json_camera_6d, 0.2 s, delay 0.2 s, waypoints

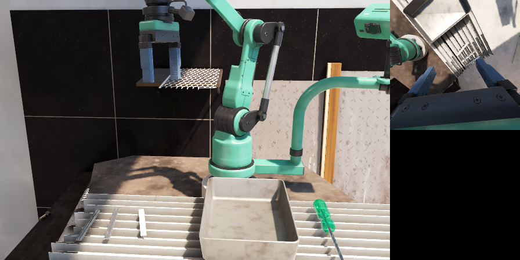R -60 -102 750, 4 98 17, -50 17 -85, 76. Camera 1378, -1 -95 -30
{"arm": {"position": [-0.060, -0.102, 0.750], "rotation": [0.864, 0.047, -0.502, -0.502, 0.168, -0.848], "gripper": 0.076}}

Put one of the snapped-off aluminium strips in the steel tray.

{"arm": {"position": [-0.065, -0.083, 0.753], "rotation": [0.864, 0.047, -0.502, -0.502, 0.168, -0.848], "gripper": 0.036}}
